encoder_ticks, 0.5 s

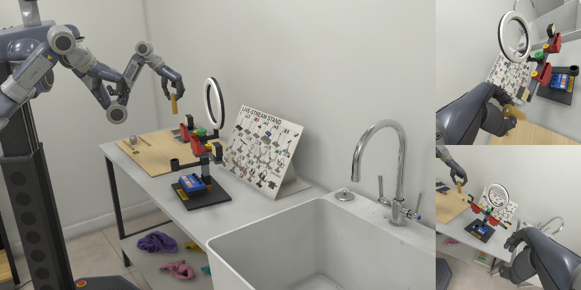R joints 94 82 -51 110 109 -93 -1, 348 -330 494, -7 16 -98, 91 42 0, 35, tips 15 22 124, 23 71 126, 7 72 126, -10 41 66, -21 39 60. L joints 13 32 -1 114 19 -111 -17, 476 221 348, 0 1 -100, -95 30 0, 19, tips 15 -29 124, 23 -63 125, 6 -62 125, -10 -42 56, -22 -42 51. Torso joints 742. Base. Camera 678 -1646 828, -1 93 -36, 100 -1 -8
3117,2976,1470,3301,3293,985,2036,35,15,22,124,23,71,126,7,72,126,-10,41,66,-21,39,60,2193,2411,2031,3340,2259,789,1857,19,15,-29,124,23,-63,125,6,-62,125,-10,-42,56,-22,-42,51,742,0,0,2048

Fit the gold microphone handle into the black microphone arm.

3118,2975,1470,3301,3294,985,2036,35,15,22,124,23,71,126,7,72,126,-10,41,65,-21,39,60,2084,2445,1975,3300,2320,800,1860,4,15,-42,120,23,-57,123,6,-56,122,-11,-43,56,-21,-41,51,742,0,0,2048
